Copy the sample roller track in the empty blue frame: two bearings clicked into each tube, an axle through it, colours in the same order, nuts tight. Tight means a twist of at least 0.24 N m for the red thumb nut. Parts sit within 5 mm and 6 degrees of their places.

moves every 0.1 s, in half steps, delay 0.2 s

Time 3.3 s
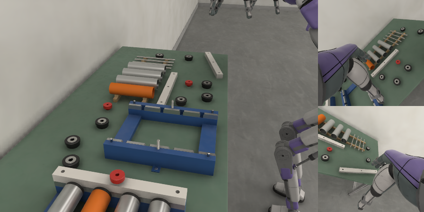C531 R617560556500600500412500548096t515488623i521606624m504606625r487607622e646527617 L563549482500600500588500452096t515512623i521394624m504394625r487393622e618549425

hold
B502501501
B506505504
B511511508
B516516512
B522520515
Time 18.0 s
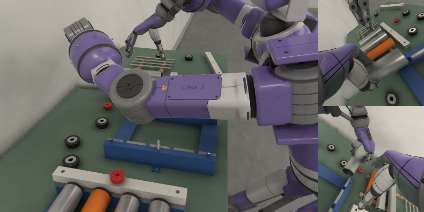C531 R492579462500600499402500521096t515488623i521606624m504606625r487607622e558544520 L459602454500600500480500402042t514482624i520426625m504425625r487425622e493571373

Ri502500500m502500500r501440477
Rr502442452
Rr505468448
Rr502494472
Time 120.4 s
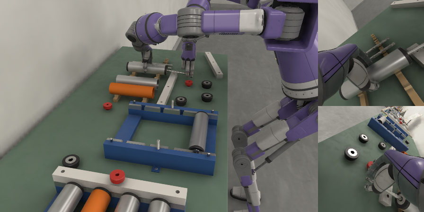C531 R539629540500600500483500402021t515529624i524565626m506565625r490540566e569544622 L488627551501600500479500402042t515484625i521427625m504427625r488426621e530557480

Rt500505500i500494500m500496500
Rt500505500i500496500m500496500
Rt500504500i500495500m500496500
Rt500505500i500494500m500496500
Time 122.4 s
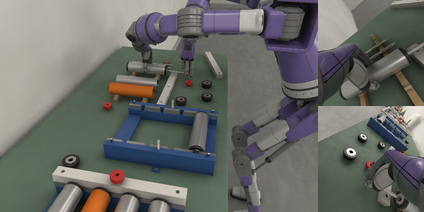C531 R537628540500600500483500402005t516535624i525555626m506555625r490541558e569545622 L488627551501600500479500402042t515484625i521427625m504427625r488426621e530557480

R456496508r500501499
R456498508
R460500508
R464500507
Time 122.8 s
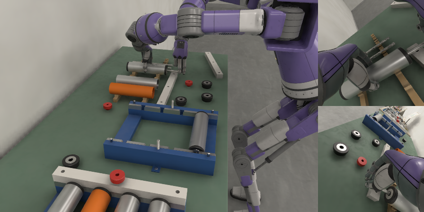C531 R527627542500600500483500402005t516535625i525555626m506555625r490543556e568549621 L488627551501600500479500402042t515484625i521427625m504427625r488426621e530557480

R472502505
R480502504
R488500503
R496500500
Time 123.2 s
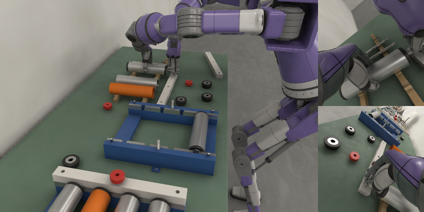C531 R521627543500600500483500402005t516535625i525555626m506555625r490543556e567551620 L488627551501600500479500402042t515484625i521427625m504427625r488426621e530557480

hold
hold
R498500501
R496500500
R492502501t501516495m499495498
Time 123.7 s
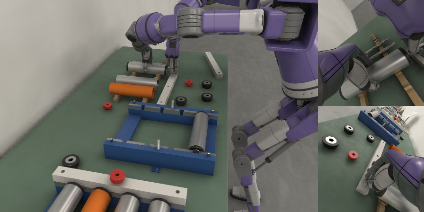C531 R520627543500600500483500402005t516535625i525555626m506555625r490543556e566552620 L488627551501600500479500402042t515484625i521427625m504427625r488426621e530557480

R490502502i497490496
R490500502
R490500502
R490502502
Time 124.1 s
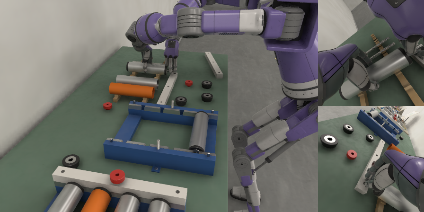C531 R519627544500600500483500402005t516535625i524555626m506555625r490543556e566552619 L488627551501600500479500402042t515484625i521427625m504427625r488426621e530557480

R490502502 Lt503475494
R490500502
R492500501
R496502500
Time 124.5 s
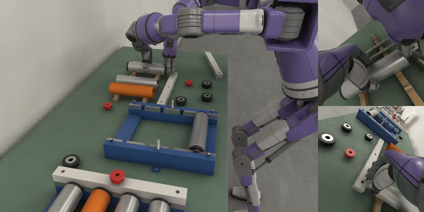C531 R517627544500600500483500402005t516535625i524555625m506555625r490543556e566553619 L488627551501600500479500402042t515484625i521427625m504427625r488426621e530557480

hold
hold
Rt501512496i498493497m500497498
Rt500504499i499498499m500499499
Rt500499500i500501500m500501500
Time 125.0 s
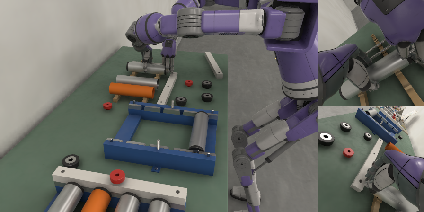C531 R516627544500600500483500402005t516535625i524555625m506555625r490543556e565553618 L488627551501600500479500402042t515483624i521427625m504427625r488426621e530557480

Rt500499500i500501500m500501500
Rt500498500i500502500m500502500
Rt500498500i500502500m500503500
Rt500495499i500507500m500507500r500499501
Rt500497499r500499505
